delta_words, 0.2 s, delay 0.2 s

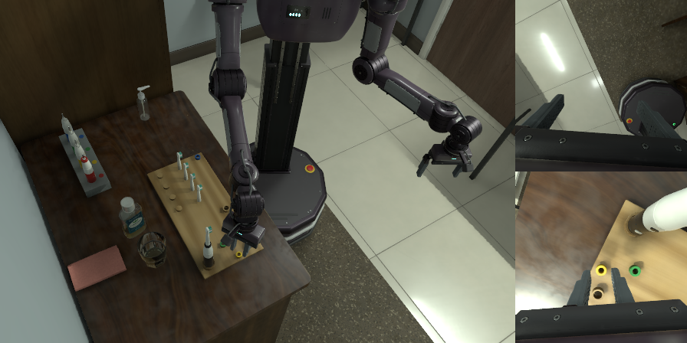R 31 1206 604, -7 99 -12, -88 0 47, 30. L 662 1150 869, 0 100 0, -100 0 -4, 110. Base. Camera 1256, 6 80 59, 100 -7 0

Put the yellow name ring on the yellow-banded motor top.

R left 1 down 22 L right 0 tipaway 0 B500500500
